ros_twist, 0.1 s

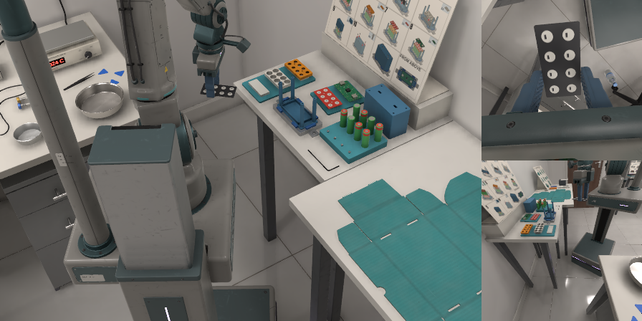R 393 -71 957, 1 5 -100, -99 17 0, 45. Base. Camera -835 -232 1899, 71 6 -70, 2 -100 -6

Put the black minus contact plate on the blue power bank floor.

twist: {linear: {x: 0.051, y: -0.164, z: 0.014}, angular: {x: 0.12, y: -0.06, z: -0.67}}
gripper: {position: 0.043}
cmd_vel: {linear: {x: 0.000, y: 0.000}, angular: {z: 0.00}}
